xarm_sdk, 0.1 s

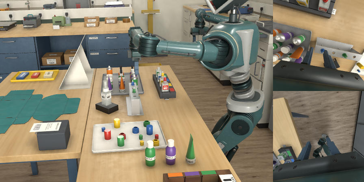R 308 -418 191, 0 0 -100, -82 -58 0, 52. L 485 168 158, 0 -1 -100, -51 86 0, 34. Base. Camera -236 1572 650, 43 -83 -36, -89 -45 -2
right.set_servo_cartesian([308.1, -418.0, 190.6, -179.9, 0.1, -54.8])
right.set_gripper_position(403)
left.set_servo_cartesian([484.9, 168.4, 158.1, -179.7, -0.2, -149.4])
left.set_gripper_position(263)
base.move(0.0, 0.0, 0.0)

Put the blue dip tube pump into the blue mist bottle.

right.set_servo_cartesian([308.2, -418.0, 190.7, -179.9, 0.0, -54.8])
left.set_servo_cartesian([491.2, 199.0, 146.1, -180.0, -0.1, -149.3])
base.move(-0.1, 0.2, 0.0)
